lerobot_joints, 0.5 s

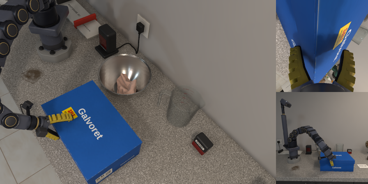R joints 56 25 23 11 28 30 -54, 197 -449 1023, 68 31 -66, 49 48 73, 66. Camera 436 -775 1733, 0 59 -81, 99 11 8
{"j1.pos": 55.8, "j2.pos": 24.8, "j3.pos": 23.2, "j4.pos": 10.5, "j5.pos": 27.9, "j6.pos": 29.6, "j7.pos": -54.3, "grip.pos": 75}

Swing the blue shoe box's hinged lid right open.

{"j1.pos": 56.5, "j2.pos": 21.3, "j3.pos": 22.6, "j4.pos": 11.6, "j5.pos": 21.5, "j6.pos": 29.4, "j7.pos": -48.7, "grip.pos": 72}
